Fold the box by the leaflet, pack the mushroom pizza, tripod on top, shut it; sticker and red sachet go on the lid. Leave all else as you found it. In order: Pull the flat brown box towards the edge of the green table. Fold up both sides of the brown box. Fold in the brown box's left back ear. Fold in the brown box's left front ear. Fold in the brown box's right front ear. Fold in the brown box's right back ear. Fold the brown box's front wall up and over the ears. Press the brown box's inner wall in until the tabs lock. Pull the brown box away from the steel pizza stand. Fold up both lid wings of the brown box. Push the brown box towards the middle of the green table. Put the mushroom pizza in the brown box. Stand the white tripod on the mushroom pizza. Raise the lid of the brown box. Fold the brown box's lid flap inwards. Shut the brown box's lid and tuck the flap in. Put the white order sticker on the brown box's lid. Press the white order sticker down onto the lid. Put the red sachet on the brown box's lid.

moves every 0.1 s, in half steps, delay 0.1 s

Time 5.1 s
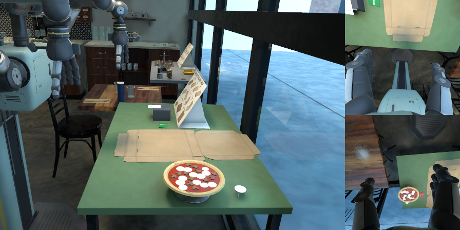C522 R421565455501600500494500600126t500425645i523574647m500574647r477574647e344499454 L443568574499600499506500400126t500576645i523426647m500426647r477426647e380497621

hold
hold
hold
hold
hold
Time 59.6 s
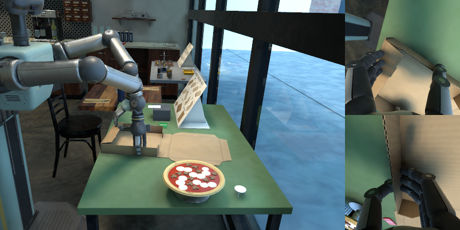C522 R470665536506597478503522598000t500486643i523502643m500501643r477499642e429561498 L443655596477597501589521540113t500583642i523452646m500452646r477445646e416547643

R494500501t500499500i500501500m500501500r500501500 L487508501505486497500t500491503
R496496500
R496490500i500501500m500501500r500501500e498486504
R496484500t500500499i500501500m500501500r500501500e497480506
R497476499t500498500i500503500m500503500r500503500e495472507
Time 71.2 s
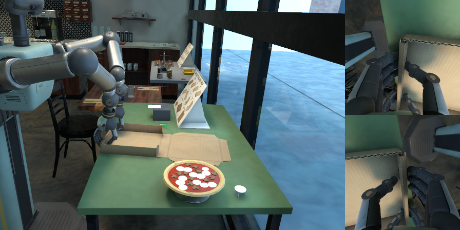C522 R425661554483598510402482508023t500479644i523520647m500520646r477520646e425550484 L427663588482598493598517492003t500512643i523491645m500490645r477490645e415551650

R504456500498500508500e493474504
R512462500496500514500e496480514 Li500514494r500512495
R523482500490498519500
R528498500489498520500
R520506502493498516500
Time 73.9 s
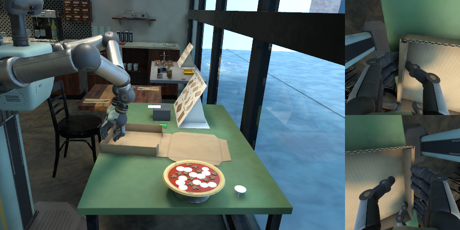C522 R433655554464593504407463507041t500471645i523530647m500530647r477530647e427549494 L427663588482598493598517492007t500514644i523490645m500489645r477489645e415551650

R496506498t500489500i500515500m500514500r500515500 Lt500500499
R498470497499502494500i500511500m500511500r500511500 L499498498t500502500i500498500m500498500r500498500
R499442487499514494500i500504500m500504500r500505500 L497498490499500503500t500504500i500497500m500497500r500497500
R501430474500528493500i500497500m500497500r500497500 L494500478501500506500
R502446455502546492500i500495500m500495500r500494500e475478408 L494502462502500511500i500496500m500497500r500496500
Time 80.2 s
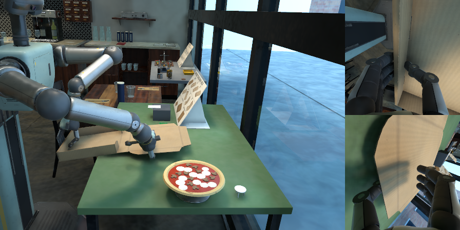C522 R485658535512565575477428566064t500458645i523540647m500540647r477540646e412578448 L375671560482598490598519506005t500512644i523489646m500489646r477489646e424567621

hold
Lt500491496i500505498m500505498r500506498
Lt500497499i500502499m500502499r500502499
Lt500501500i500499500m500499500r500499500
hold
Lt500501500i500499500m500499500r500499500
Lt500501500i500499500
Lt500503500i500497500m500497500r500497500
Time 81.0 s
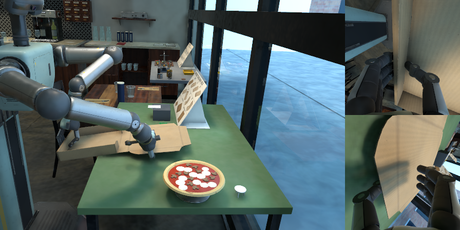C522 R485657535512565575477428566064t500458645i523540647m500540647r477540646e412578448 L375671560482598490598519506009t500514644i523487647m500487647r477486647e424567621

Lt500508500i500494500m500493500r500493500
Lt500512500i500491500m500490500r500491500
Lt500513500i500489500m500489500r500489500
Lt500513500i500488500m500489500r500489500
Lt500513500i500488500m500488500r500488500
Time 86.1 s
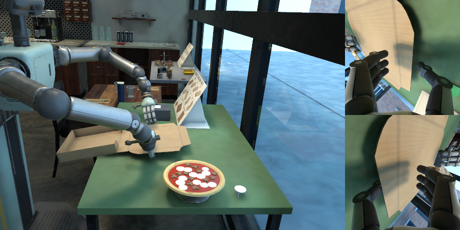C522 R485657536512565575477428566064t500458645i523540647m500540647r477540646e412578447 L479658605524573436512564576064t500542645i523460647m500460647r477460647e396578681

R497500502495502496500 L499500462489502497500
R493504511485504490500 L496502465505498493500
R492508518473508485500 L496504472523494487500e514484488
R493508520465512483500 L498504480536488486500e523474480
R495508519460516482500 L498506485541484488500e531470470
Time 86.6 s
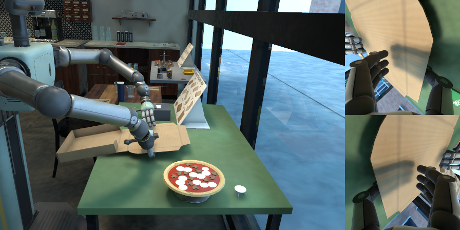C522 R484659538521574564475441577064t500458645i523540647m500540647r477540646e413574449 L479660597530574440515559579064t500542645i523460647m500460647r477460647e399577679

R497510515458516483500 L498508485542482489500
R497510515457518485500e540470565 L499508482543482491500
R500508516457520485500t500502500e542468577 L501506481543482491500t500498501r500501500
R504506514459520484500t500504500m500499500r500498500e545474590 L502506483542480489500t500493500i500503501m500503500r500503500
R502506511460520486500t500508499i500496500m500496499r500496500e541482596 L502504487541480490500t500487499i500505500m500505499r500505499
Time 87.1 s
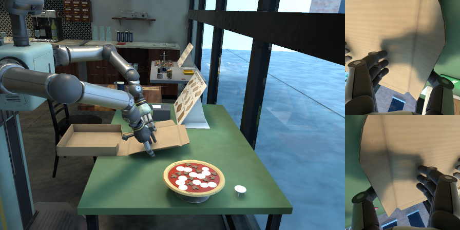C522 R484662541539587529482476595067t500455645i523541646m500540647r477540646e422567463 L480663595544587476504524597068t500546645i523459646m500460647r477460647e410569665

R504502511462520485500t500513499i500494501m500494500r500494500e538486603 L502500487537480492500t500481498i500508500m500508499r500508499
R502502508470516487500t500515499i500493501m500494500r500494500e529490591 L501502490531484494500
R501500506476512491500t500511499i500495501m500497500r500497500e520498571 L502500492525488495500t500490499i500504501m500502500r500502500
R500500504t500506499i500497501m500501500r500501500 L499498494517492497500t500495499i500502500m500498500r500498500
R500504504492504498500t500503499i500498501m500503500r500503500 Lt500498499i500500501m500496500r500496500
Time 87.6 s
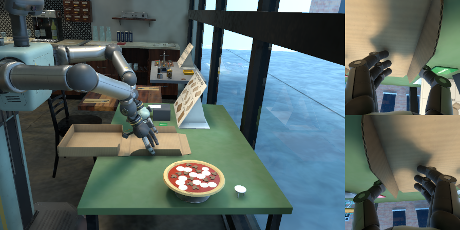C522 R485662542549587503494500600057t500460645i523539646m500534647r477534646e427564479 L481663594550587504493500600054t500539645i523462646m500467646r477468646e418567650

Rt500502499i500500501 Lt500499500m500496501r500496501
Rt500501500m500503500r500503500 L499502498t500499500i500499502m500496501r500496501
Rt500501500i500501501 Lt500499500i500498501r500497500
Rm500502500r500502500 Lt500499500
Rt500502500i500502501m500502500 Lm500499500
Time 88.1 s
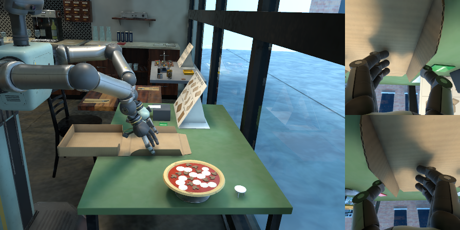C522 R485662542549587501494502600064t500456645i523539646m500538646r477538646e427564480 L481663594550587506492498600063t500543645i523462646m500462647r477462647e418567649

Rt500503500i500501501m500501500 Lt500498500i500497501m500499500r500499500
Rt500504499
Rt500509499i500498501m500497500r500498500 Lt500494499i500499501m500501500r500501500
R499508505495500499500t500520497i500493500m500492499r500492499 L499506494504502500500t500483497i500505500m500507499r500507499
R497508511492500498500t500531493i500487499m500486498r500486498 L498508489507504500500t500471494i500511499m500513498r500513498
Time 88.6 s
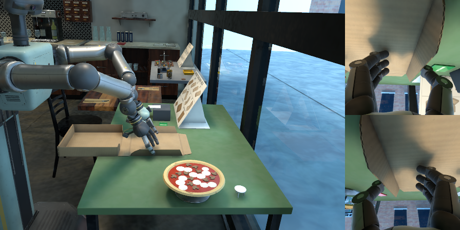C522 R485662542550587501494502600063t500457645i523539646m500538646r477538646e427564481 L481663594550586506492498600064t500544645i523462645m500462647r477462646e418567648

R497508511489500497500t500533491i500485499m500486498r500486498 L499508487509504499500t500466491i500514499m500515497r500515498
R498508513489500497500t500534489i500481498m500485497r500485497 L498506485512504500500
R495508512489500497500t500531489i500480497m500487497r500487497 L496506486513502499500t500468489i500519497m500513497r500514497
R494506513489500497500t500527490i500483498m500488498r500488498 L496506486511502498500t500472490i500519498m500512498r500512498
R495504515t500520493i500488499m500491499r500491499 L496506486t500478492i500515498m500510499r500511498
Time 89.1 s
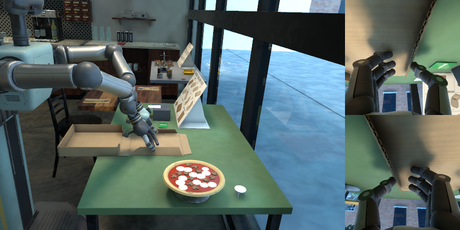C522 R485663544552585495494510599016t500483640i523520643m500517643r477517643e429564488 L481663591551585511494490599021t500520641i523477643m500481643r477481643e420566642

R495504515t500512496m500495500r500495500 L495504487t500486496i500508500m500507500r500507500
R494504513503500501500t500505499i500499501m500500501r500500501 L495504487t500494499i500502501m500502501r500501501
R495504512t500499502i500503502m500503502r500503502 L496504489497500502500t500500502i500497502m500498502r500497502
R496504509505500501500t500495503i500506502m500505502r500505502 L497504490495500503500t500504502i500495502m500495502r500495502
Rt500492503i500507502m500507502r500506502 Lt500507503i500493502m500493502r500493502
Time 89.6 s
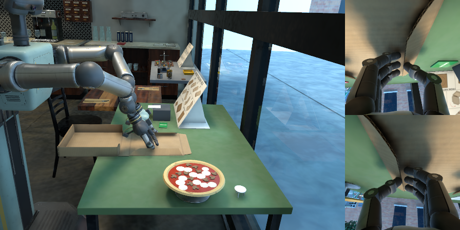C522 R485663546553585493495511599007t500489640i523513643m500513644r477513643e429564489 L481663589551585511495490599007t500512641i523486644m500487644r477487644e421567641

Rt500492503i500507502m500506502r500506502 Lt500508503i500493502m500493502r500493502
hold
R500500500500500500500 L500500500500500500500
Lr500499500
hold
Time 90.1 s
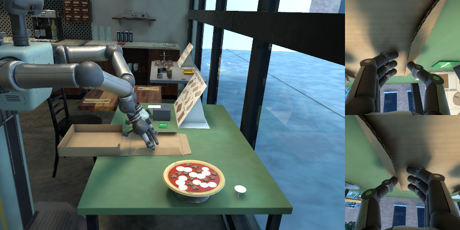C522 R485662547553584494494510599021t500480643i523520645m500519646r477519646e429564489 L481663589551585511495490599023t500521643i523480645m500480646r477480646e421566641

Lt500498500i500501500m500502500r500503500
hold
Lr500502500
R498508501504500502500 L497508499497500502500
R498516501508502507500 L498514497491500505500
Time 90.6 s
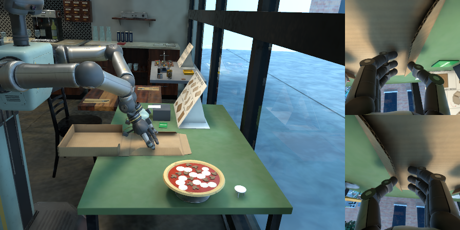C522 R485662547553585495494510599022t500480643i523520645m500519646r477519646e429564489 L481663589551585511495491599021t500520643i523481645m500482646r477482646e421566641

R498520501515502510500 L498516497486498508500
R498520501518502511500 L499516498482498508500
R498520501524504514500 L498518501476498511500
R497522499532504519500t500502500i500502502m500499500r500499500 L500520504468498516500t500497500i500499502m500502500r500502500
R498524497534504522500t500503500i500503502m500498500r500498500 L499520505464498518500t500496500i500499502
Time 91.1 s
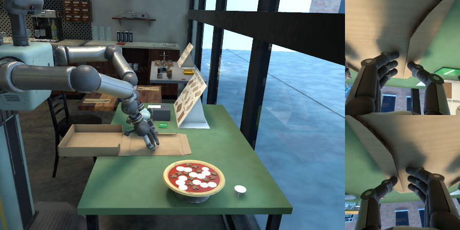C522 R486663547545589510497491600021t500480643i523515644m500519646r477519646e427567479 L482664588544590495493509599019t500520643i523485644m500482646r477482646e418569651

R497524495535502524500 L499522505464498518500t500495499m500503499r500503499
R496524498527502519500t500504500i500502502m500497500r500497500 L498520504473500513500t500495499i500500501m500503499r500503499
Rt500504500i500499500 L496522498486500508500t500495499i500502499m500503499r500503499
R491524508t500504500i500497499m500497499r500497499 Lt500495499i500503499m500503499
Rt500505500i500497499m500497499r500497499 Lt500495499r500502499
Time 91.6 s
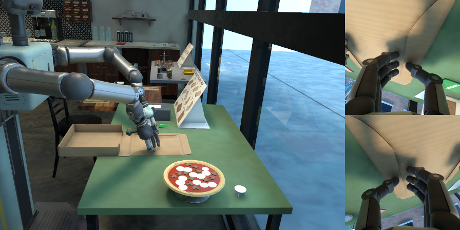C522 R486664545536590523501475597014t500484641i523517645m500516646r477516646e425570470 L482665590538591481490525596011t500515641i523485645m500486645r477486645e414572659

R491524508505498504500m500497499r500497499 Lt500495500m500502500r500502500
R490522510t500506500i500498500 Lt500495500i500502500m500502500r500503500
Rt500506499i500497499m500497499r500497499 Lt500495500i500503500m500503500r500503500
Rt500506499i500497499m500497499 Lt500495500i500503499m500503499r500503499
R492520507501500502500t500504500i500498500r500498500 L494516497501502502500t500497500
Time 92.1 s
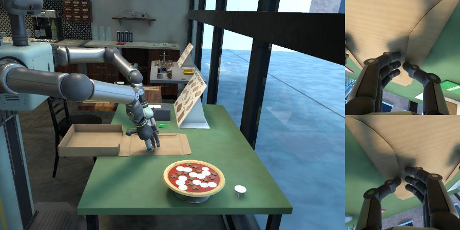C522 R486664546536590524501474597004t500490639i523513644m500512644r477512644e425571470 L482665589537591480490526596001t500508639i523489644m500490645r477490645e414573659

R492516502492500498500t500493503i500506501m500507501r500506501 L493514504510500497500t500508503i500493501m500493501r500493501
R493514495482502492500t500478505i500517503m500518502r500518502e512492532 L492512509521498493500t500523506i500483503m500481503r500481503
R494510490469504486500t500471505i500519503m500523502r500523502e517486555 L490508515532498488500t500530506i500482503m500477502r500477502
R496506489465504483500t500470504i500522503m500518501r500518501e520488567 L493506516536498486500t500532505i500478503m500481501r500481501
R500506493471502486500t500474503i500522503 L496506509529500490500t500528502i500478502
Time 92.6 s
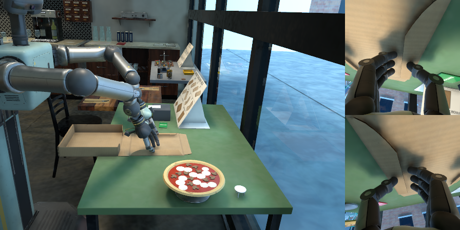C522 R485663544545589505501493600043t500471644i523523644m500531646r477531646e427567479 L481664591545589498491506599041t500528644i523476644m500469647r477470647e417569651

R503508494477500492500t500485501i500522503 L498508508523500496500t500516501i500480502e516492456
R503508494485500497500t500496500i500522503 L499508505518500499500t500503500i500481502e511492464
R501508495487500498500t500503500i500521503 L500508504513500499500t500497500i500482502e512496468
R502508496488500500500t500505500i500520504 L500508504512498500500i500482503r500499500e509502472
R502510496489500502500i500519503 L500510504510498501500t500497500i500483503
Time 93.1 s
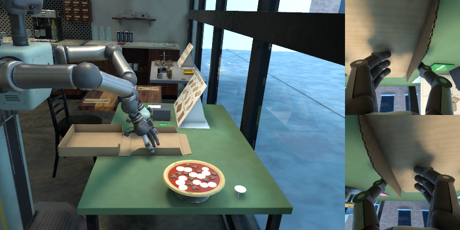C522 R486662543548587493500508600058t500460645i523534644m500535646r477535646e429565487 L481663593547587511492492599057t500540645i523466644m500465647r477465647e420566644

Ri500518503 L500510504506500503500
R502514499497500502500i500517503 Li500485503
R503516501497500502500 L501514502504498502500
R503516501498502504500i500516503 L503514501502498503500
R503518501499502503500 L503516501500498504500
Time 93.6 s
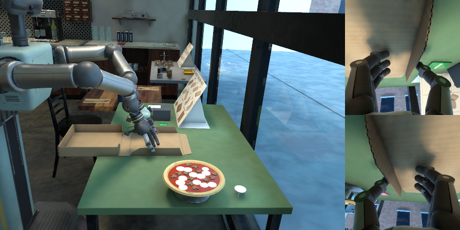C522 R486662542546588492499510600056t500462645i523537646m500535646r477535646e429564488 L481662594545588512492490599056t500538645i523463646m500465647r477464647e420566643

R503518501502502503500i500516503 L501516502498498504500
R502518499502502503500 L501516502498498504500i500486503
R503520498502502503500 L501516502498498504500
R502520499502502503500 L501516502498498501500
R502520499501502502500 L501518502498498501500i500487502
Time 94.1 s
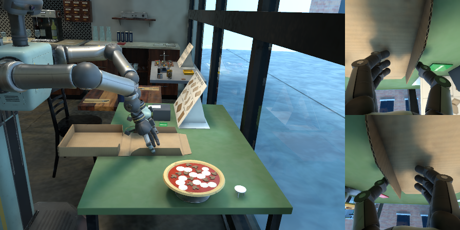C522 R486662542543590495498506600056t500462645i523536647m500535646r477535646e428565485 L481663594543590509492494599056t500538645i523463647m500465647r477464647e419567645

hold
Ri500516501
hold
hold
R502504499503498498500 L501502502497500499500i500487501
R501486497510494497500 L500484504491502496500
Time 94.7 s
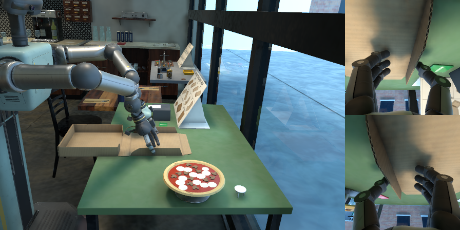C522 R486662542543590498497503600056t500462645i523541648m500535646r477535646e428565483 L481663594542591506492496600056t500538645i523460648m500465647r477464647e419567647

R494462494517488497500 L496458505484504493500i500491500
R480440493522486499500i500494499e475474424 L481438504479508496500i500506499
R448448498521488509500i500487498e475476436 L448448493478508506500i500511499
R420468505518490520500i500487498 L421468483479506516500i500511499
R402486510516494528500i500492499 L405486476480506525500e479496535
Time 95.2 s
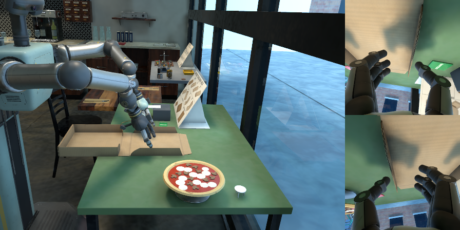C522 R476651542537591518487486598056t500462645i523540647m500535646r477535646e422559465 L472651592540591487498515599056t500538645i523461647m500465647r477464647e411563663

R396498511514496533500 L400498474481506532500e482498529
R403520512511496528500 L407520475485504527500
R418544510507496521500 L421546479490502519500
R443560505504498514500 L444562486495502515500
R467562503501500509500 L468562493
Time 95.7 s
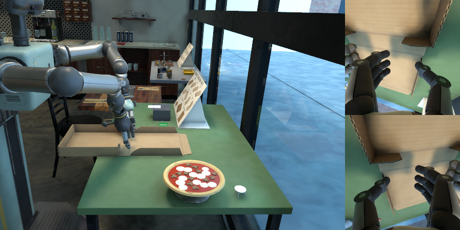C522 R453658545516595528488474596056t500462645i523536647m500535646r477535646e419565459 L449659586520595475497526597056t500538645i523464647m500465647r477464647e408568668

R489546502 L491546496499500503500
R507524500 L508524498
R534520499e507508512 L536518498
R568520498e509506520 L569518495e520506475
R591518498t500496502e512506525 L592516496e522504466
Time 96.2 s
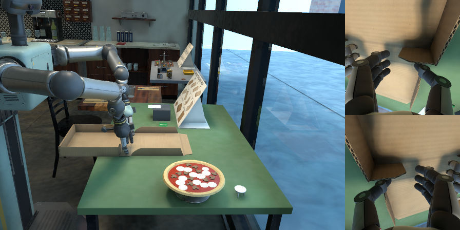C522 R458663544514595526489476596052t500466643i523536647m500535646r477535646e421567463 L454664586518596477496524597053t500536644i523464647m500465647r477464647e411570663

R597518497503500501500 L600516493496504500500e522510462
R597518497t500494502 L599516492t500503502e523514457
R599516496504500500500t500493503 L599516492
R599516496t500492503 L599516492
R595518496503502498500 L594516492t500503502
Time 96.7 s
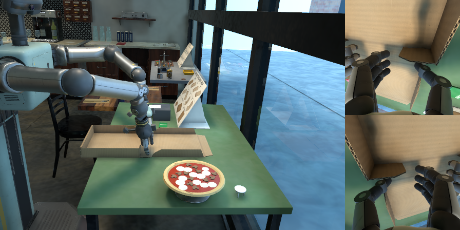C522 R484663543514596526490476596052t500465644i523536647m500535646r477535646e426568475 L480664585517596477497524597054t500536644i523464647m500465647r477464647e418571649

R586518497t500492502 L586516492
R570516497t500492502 L570514494t500503502
R543506498t500492502 L542504497496502498500
R518488499t500492502 L517486497t500504502
R499452498t500492502 L500450500497502499500
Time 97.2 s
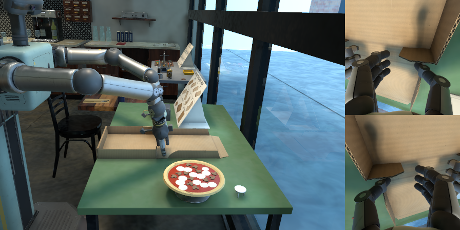C522 R499662543514596525491476597057t500461646i523536647m500535646r477535646e429569485 L496663584517596476498524597056t500538646i523464647m500465647r477464647e422571637

R483418494502500499500t500496501e492450477 L483418503t500501500e492448523
R446422490497500502500t500503499e486446464 L445422504504500502500t500498499
R413452485491502505500t500505498e484464456 L412452507508498507500
R397478481489502509500e483478454 L397476509509498508500
R396490479487502510500t500503499e484478463 L395488510510500510500
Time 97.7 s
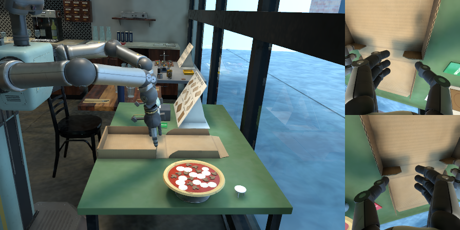C522 R483647540512597521492480598057t500461645i523536647m500535646r477535646e424557473 L479648585514597481496520598055t500538645i523464647m500465647r477464647e418560648

R414494483489500509500 L412494507510500510500
R437494487492500507500 L436496505508498507500
R466496494 L465498504
hold
R498500501
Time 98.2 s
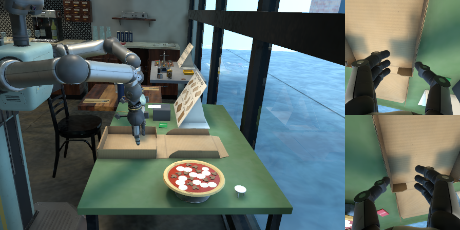C522 R469646537508599515493485599056t500462645i523536647m500535646r477535646e422555468 L465647586510599486495514599055t500537645i523464647m500465647r477464647e415558653

L499500498
hold
hold
R497500499 L496498500
R497500499
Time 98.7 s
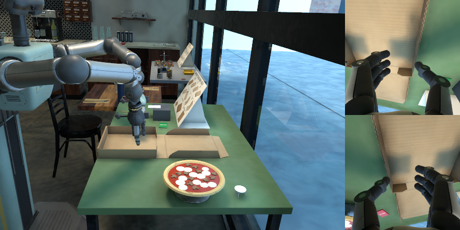C522 R469646537507599515493485599056t500462645i523536647m500535646r477535646e422555468 L465647586509599486495514599055t500537645i523464647m500465647r477464647e416558652

L497498499
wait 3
R497494499 L498496501
R497484499e503486505 L498484501e503484494
R498468501e503470505 L498468501e503468494
R498456501e503460505 L497454499e503458494
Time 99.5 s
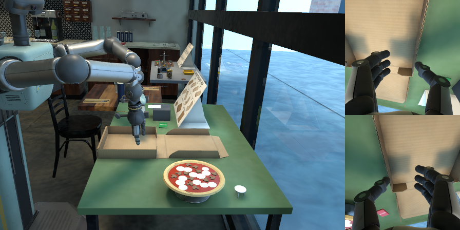C522 R469644536507599515493485599056t500462645i523536647m500535646r477535646e422551468 L465644586509599486495514599055t500537645i523464647m500465647r477464647e416554652

R497448499e500456504 L496448500e501456495
R497448499e500458504 L497448499e501458495
R497456499e503464505 L498458501e502464496
R498460501e503462505 L498462501e504464495
R498460501e503460505 L497458499e503460494
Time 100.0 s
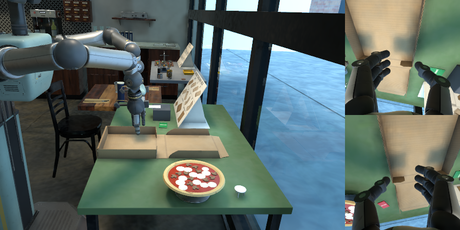C522 R469631536507599515493485599056t500462645i523536647m500535646r477535646e422539468 L465631586509599486495514599055t500537645i523464647m500465647r477464647e415542652

R497458499e503460505 L497458499e501460495
R497460499e503464505 L497460499e502464496
R497470499e504468507 L498470501e504468495
R497486499 L498486501
hold
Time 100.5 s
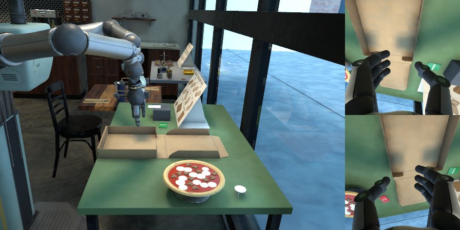C522 R469622536507599515493486599056t500462645i523536647m500535646r477535646e422530468 L465622586509599486495514599055t500537645i523464647m500465647r477464647e416533652

hold
hold
hold
hold
B504498497
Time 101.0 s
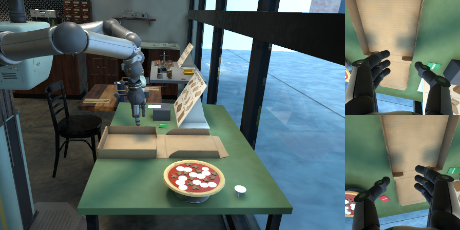C522 R469622536507599515493485599056t500462645i523536647m500535646r477535646e422530468 L465622586509599486495514599055t500537645i523464647m500465647r477464647e415533652

R498498501 B512494491
B522490484
B531486478
B537483473
B542480470
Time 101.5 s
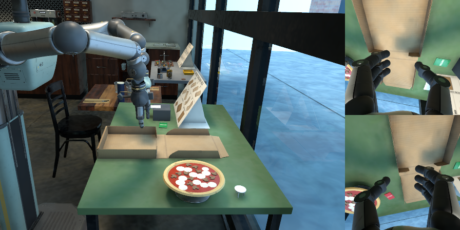C522 R478622524508599514499486599056t500462645i523536647m500535646r477535646e429530456 L477622574509599485500515599055t500537645i523464647m500465647r477464647e435533640

B545478467
B547477466
B546478466
B542479468
B539481471
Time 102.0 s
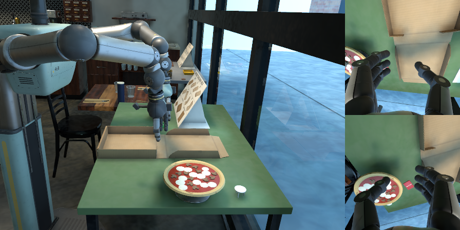C522 R498622493510599514511485598056t500462645i523536647m500535646r477535646e440530432 L503622542506599485513514598055t500537645i523464647m500465647r477464647e469533614

B534484475
B526488481
B517492487
hold
hold
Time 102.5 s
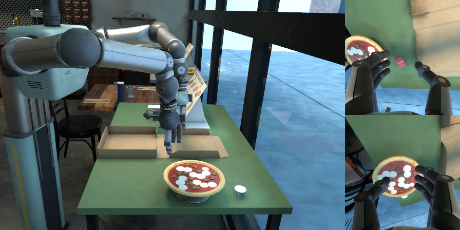C522 R508622473511599513519485597056t500462645i523536647m500535646r477535646e444530419 L516622522505599485520514597055t500537645i523464647m500465647r477464647e485533599

hold
hold
hold
hold
hold
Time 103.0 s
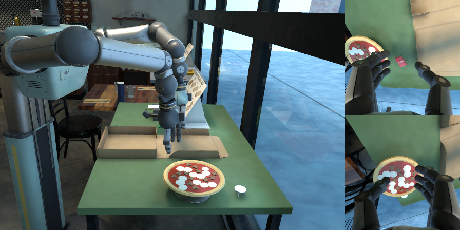C522 R507622474511599513519485597056t500462645i523536647m500535646r477535646e444530420 L516622523506599484520514597055t500537645i523464647m500465647r477464647e485533600

hold
hold
hold
R506502483504500500500t500501500i500499500m500499500r500499500 L507502489495500503500t500499500i500502500m500501500r500501500
R517506461512500500500m500500501r500500501 L519506473489500504500t500498499
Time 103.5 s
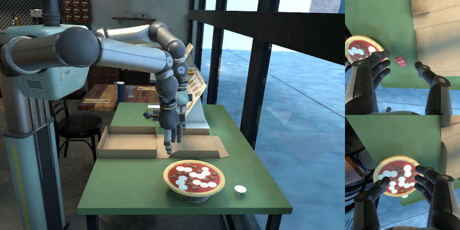C522 R507622474511599513518485597056t500462645i523536647m500535646r477535646e444530419 L516622523505599484520515597055t500537645i523464647m500465647r477464647e485533599

R528510436522500501500t500506499i500497500m500497500r500497500 L531510450482502508500t500492498i500504499m500504499r500504499
R539514420531498501500t500501500i500499500m500499500r500499500 L540512429474502510500t500499500i500501500m500501500r500501500
R547516409534498499500t500503500i500498500m500498500r500498500 L547516418469502513500t500494499i500504499m500503500r500503500
R547518409532498500500t500509498i500494499m500495499r500495499 L548520419469502513500t500501501i500501500m500500501r500500501
R539524427528500500500t500501500i500499500m500499500r500499500 L540526433474502510500
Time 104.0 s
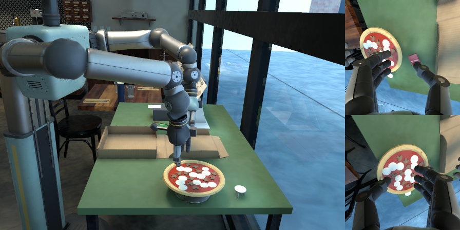C522 R518625454510592537518462591050t500465645i523534647m500533647r477533647e439539411 L527626505495593463519537591047t500533644i523468646m500467646r477467646e487543589

R527532447521500500500 L529532451479500507500i500499500
R514530471511500498500t500496501 L515530473488500503500
R504522491503500498500i500501500 L503524494494500501500
R498512501r500501500 L497512502
hold
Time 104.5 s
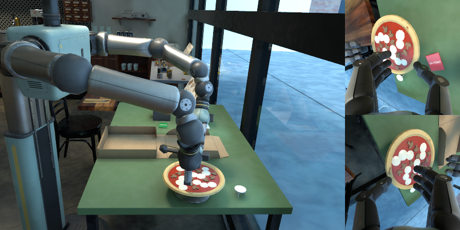C522 R523633443510586549517450585049t500466645i523533646m500532646r477532647e442546414 L533634495490587451517550585050t500534645i523467646m500467647r477467647e487551582

hold
hold
hold
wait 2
R496496505 L499496505
hold
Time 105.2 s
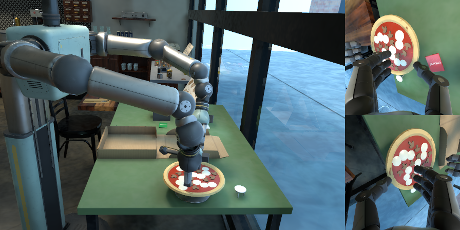C522 R523633443510587549517450585049t500466645i523533646m500532646r477533646e442546413 L533633495490587451517550585050t500534645i523467646m500467647r477467647e487551582

hold
hold
R501516497 L502520503
R503538494 L506540506
R503554494 L506556506
R502556496500500500500 L505560504
